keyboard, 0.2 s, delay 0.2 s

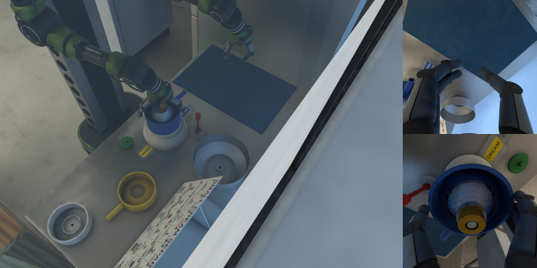R -139 925 679, -2 100 2, -100 -2 -5, 126, tips 0 -84 140, 12 82 142, -12 82 142. L 147 850 882, 1 100 0, 100 -1 -9, 28, tips 0 23 145, 12 -22 146, -12 -22 146. Base. Camera 1844, 1 85 53, 100 -1 0

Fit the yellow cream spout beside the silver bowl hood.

R> a10 r6 s35 e1
